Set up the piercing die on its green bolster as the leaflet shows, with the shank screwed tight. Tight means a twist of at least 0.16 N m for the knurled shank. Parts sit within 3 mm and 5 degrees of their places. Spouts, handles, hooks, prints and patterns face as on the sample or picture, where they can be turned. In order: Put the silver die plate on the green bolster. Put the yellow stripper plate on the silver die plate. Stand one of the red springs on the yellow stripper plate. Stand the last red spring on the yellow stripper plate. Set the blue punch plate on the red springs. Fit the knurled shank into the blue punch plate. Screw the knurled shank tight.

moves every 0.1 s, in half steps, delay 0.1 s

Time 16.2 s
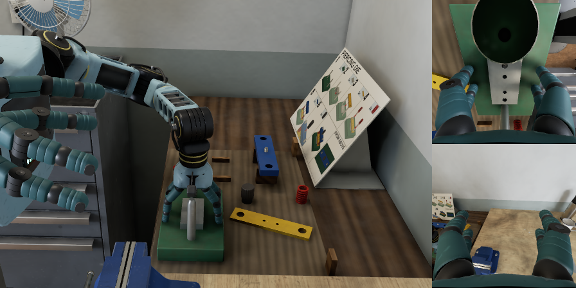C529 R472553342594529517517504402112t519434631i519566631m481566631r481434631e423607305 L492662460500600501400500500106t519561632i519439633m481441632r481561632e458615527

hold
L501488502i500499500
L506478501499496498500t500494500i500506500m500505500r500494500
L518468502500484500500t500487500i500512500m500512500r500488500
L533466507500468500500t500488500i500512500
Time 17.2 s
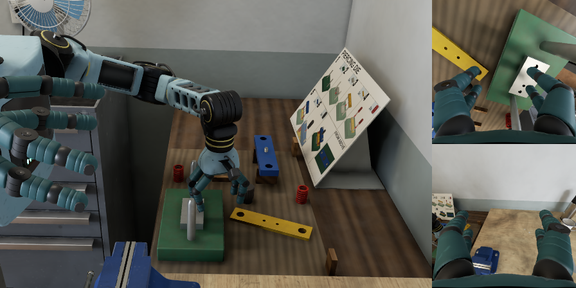C529 R472552342594529517517504401112t519434631i519566631m481566631r481434631e423607305 L508653462500600501409500458072t519542627i519454630m481453631r481546631e463612523

L608514517499418498500t500487486i500516483m500517482r500484482
L607520515499420498500t500494494i500512486m500514484r500486485
L599522515499424496500t500497497i500505494m500507492r500495494
L581526513501436497500i500503497m500504495r500496496
L561530512501452497500t500497499i500502500m500502501r500498500
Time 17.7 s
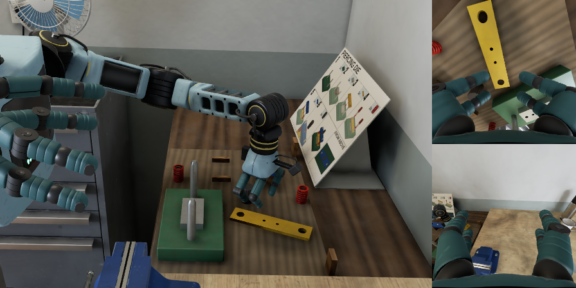C529 R472552342594529517517504401112t519434631i519566631m481566631r481434631e423607305 L532657465499600500452499412040t519528612i519472613m481471613r481529614e471609510

L537532509501470497500t500494497i500509496m500509497r500491496
L518532505t500498499i500502499m500503499r500498499
L507522503t500496498i500506497m500507496r500494497
Lt500504501i500496500m500497499r500503500
Li500496501
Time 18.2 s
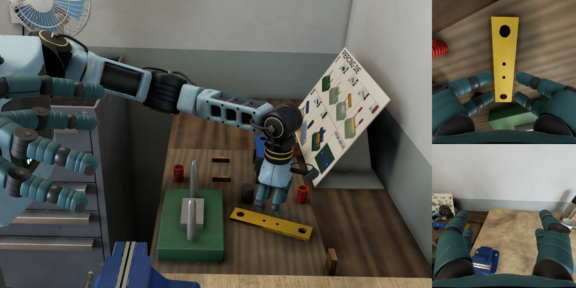C529 R472552342594529517517504401112t519434631i519566631m481566631r481434631e423607305 L537663466499600500465500406030t519523610i519477610m481477611r481523611e472610507

Li500496501
hold
hold
L497508502
L498518501
L499536503
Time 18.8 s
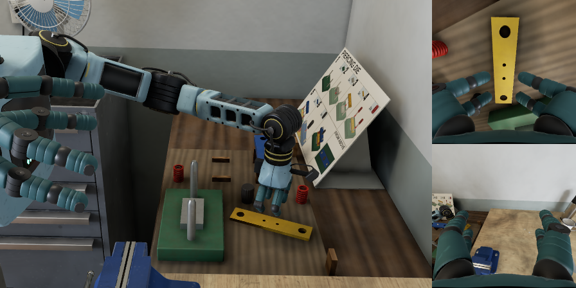C529 R472552342594529517517504402112t519434631i519566631m481566631r481434631e423607305 L537664466500600500464500407037t519527611i519473611m481473611r481526611e472611506

L498548501499502498500
L497552502
L497544502e493520490
L498534501e494518487
L498524501t500497498i500503498m500503498r500498498
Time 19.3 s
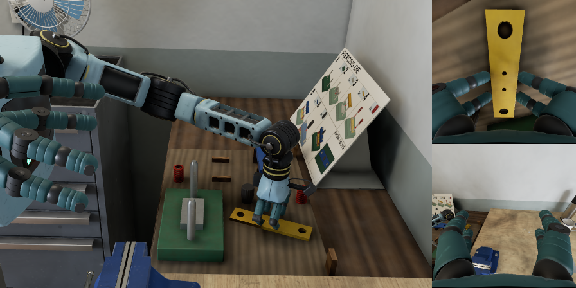C529 R472552342594529517517504402112t519434631i519566631m481566631r481434631e423607305 L537673466500600500464500407037t519527611i519473611m481473611r481527611e471613505

hold
Lt500499500i500500499m500500499r500501500
L498502504t500498500i500504499m500505499r500496499
Lt500498500
Lt500497499i500505498m500505498r500495498
Lt500496497i500505497m500505497r500495497
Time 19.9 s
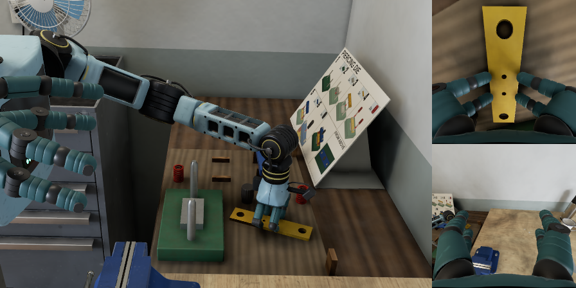C529 R472552342594529517517504402112t519434631i519566631m481566631r481434631e423607305 L537675466501600499464500407031t519524610i519476609m481477609r481524609e471615504

Lt500495498i500506497m500506497r500494497
Lt500495498i500507497m500507497r500493497
L498496501t500494498i500507497m500508497r500492497
L498486501t500494497i500508496m500509496r500492496
L494468502500502500500
L487446502500508500500t500493496i500510494m500510494r500491495
L473432499500520500500
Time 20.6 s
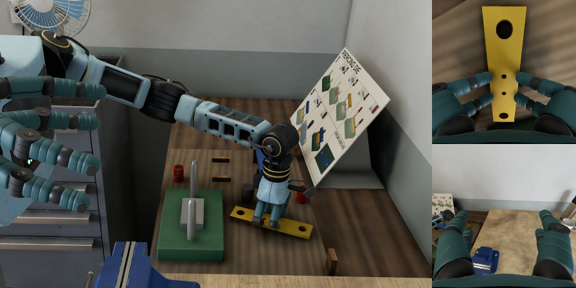C529 R472553342594529517517504402112t519434631i519566631m481566631r481434631e423607305 L537671466500600500462500407031t519523609i519476609m481476609r481523609e471614506

L457426497500532500500i500512494m500512493r500489494
L447426497500540500500
L442428496500544500500t500492495i500513492m500513492r500488493
L442428496500546500500
L442430496501546502500t500491494i500514491m500514491r500487492
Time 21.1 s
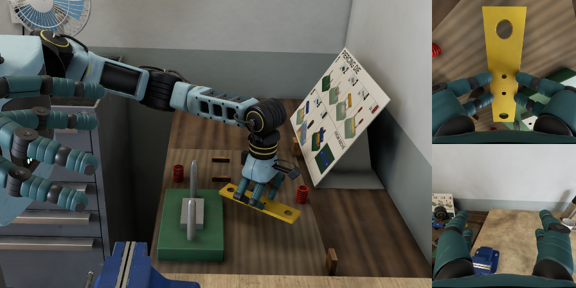C529 R472552342594529517517504402112t519434631i519566631m481566631r481434631e423607305 L528658465501600500441500420031t519523609i519476609m481476609r481523609e469612513

L442430496501546502500
L442430496501546502500t500490494i500515490m500516490r500485491e498462533
L441430494501546502500e500446536
L439432495501546502500t500489493i500517489m500517489r500484490e502436535
L437440496501546502500e498442533
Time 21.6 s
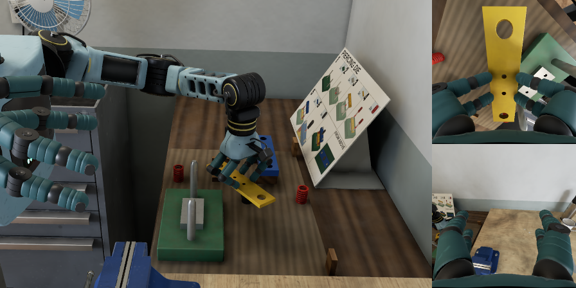C529 R472552342594529517517504402112t519434631i519566631m481566631r481434631e423607305 L516643463501600500417501444031t519523609i519476609m481476610r481523609e468605521

L436450498501546502500t500488493i500518488m500518488r500483489e495456528
L435464496499546503500e492462524
L432478495499546503500t500487492i500519487m500519486r500482488e488474525
L431492494499544503500e487486523
L429504495500542500500t500487491i500520486m500520485r500481487
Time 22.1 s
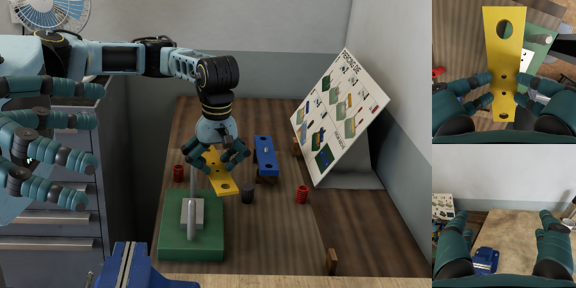C529 R472552342594529517517504402112t519434631i519566631m481566631r481434631e423607305 L502636462501600500403501476031t519523609i519476609m481476610r481523609e466596528

L439510495500536500500
L452512496501528502500t500486491i500521485m500521484r500480486
L470508498501518502500
hold
L493498500
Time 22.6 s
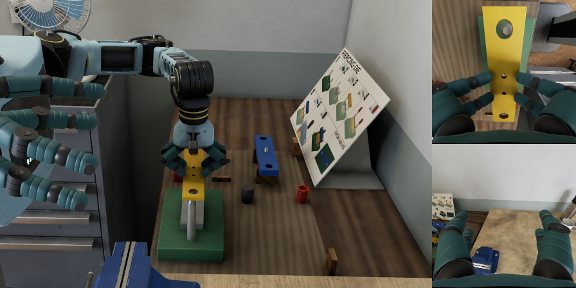C529 R472552342594529517517504402112t519434631i519566631m481566631r481434631e423607305 L492638461501600500400501498031t519523609i519476609m481477610r481523609e464596531

hold
hold
hold
L498504501499500503500
L498512501498500504500
L498518501498502504500
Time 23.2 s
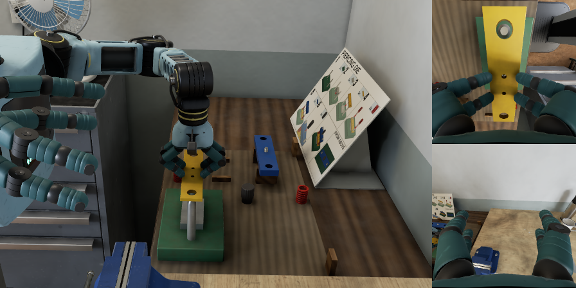C529 R472552342594529517517504402112t519434631i519566631m481566631r481434631e423607305 L492639461500600500400500499031t519523609i519476609m481477610r481523609e463596531

L498520501
L498522501
L498524501
L497532502
L497540502
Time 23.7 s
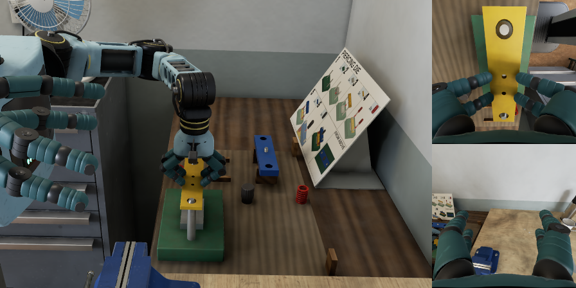C529 R472552342594529517517504402112t519434631i519566631m481566631r481434631e423607305 L492645461498600499400498499031t519523609i519476609m481477610r481523609e463599531

L498550501
L498556501
L497556499
L496552501
L496540501
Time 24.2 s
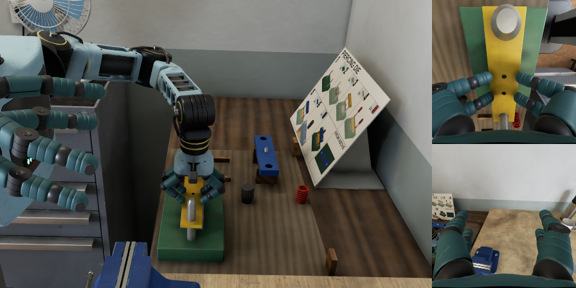C529 R472552342594529517517504402112t519434631i519566631m481566631r481434631e423607305 L492656461498600499400498499031t519523609i519476609m481477610r481523609e461603531

L498532501t500489493i500517489m500517488r500484490
L498520501t500496498i500506497m500506497r500494497
L498510501t500501500i500499500m500499500r500501500
Lt500502501i500497501m500497501r500502501
Lt500504502i500496502m500496502r500504502
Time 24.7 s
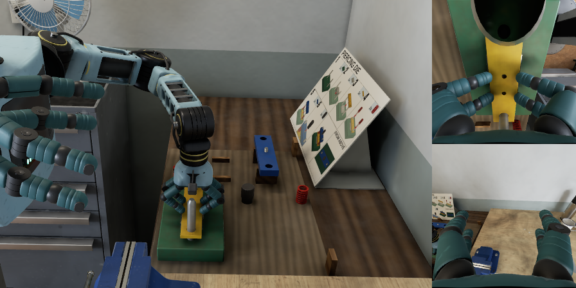C529 R472552342594529517517504402112t519434631i519566631m481566631r481434631e423607305 L492662461499600499400499499031t519524609i519476609m481476609r481524609e461605531

Lt500505503i500494504m500494504r500506504
Li500494505m500494505
Lm500495504r500504503
Lt500501501r500503502
L498494501i500500499m500499500
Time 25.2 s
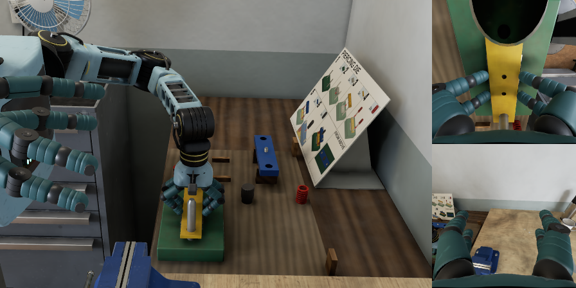C529 R472553342594529517517504402112t519434631i519566631m481566631r481434631e423607305 L492662461498600499400498499042t519528612i519470614m481470614r481529613e461605531

L498482501i500501499m500501499r500500499
L498470501i500502499r500499499
L497464502i500501499m500501499
L497470502
L498482501
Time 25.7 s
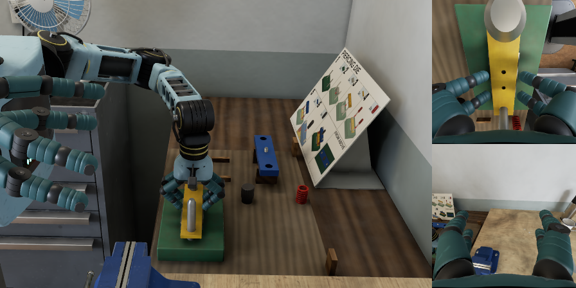C529 R472552342594529517517504402112t519434631i519566631m481566631r481434631e423607305 L492658461499600499400499499041t519529613i519471613m481471613r481529613e461604531

hold
hold
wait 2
Lt500505506i500495506m500495506r500504506
Lt500516515i500483515m500484515r500516515
Lt500529518i500470518m500471518r500529518
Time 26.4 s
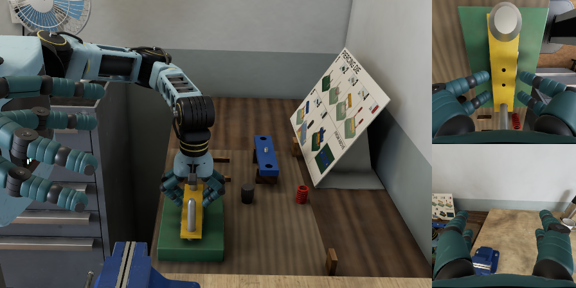C529 R472552342594529517517504402112t519434631i519566631m481566631r481434631e423607305 L492656461498600499400498499042t519530614i519471613m481471614r481529614e461603531

Lt500528513i500471514m500471514r500529514
Lt500522504m500481506
Li500487501m500487501r500513501
Lr500507499
hold
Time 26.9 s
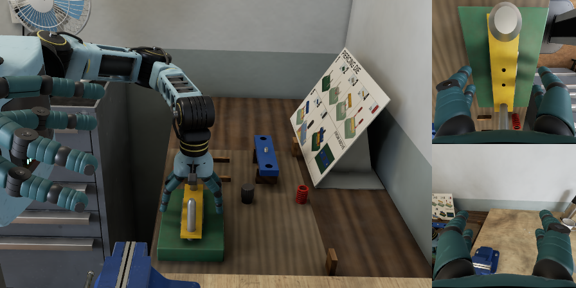C529 R472552342594529517517504402112t519434631i519566631m481566631r481434631e423607305 L492656461498600499400498499111t519565631i519438632m481439632r481562632e461603531

L499498503500498500500t500494500i500506499m500506499r500495499
L506496506497496499500t500488500i500512500m500511500r500489500
L517492510496490501500t500488500m500511500r500488500
L537484519492482498500t500489500i500511500m500511500r500489500
L558478526489474498500t500489500i500511500m500510500r500489500
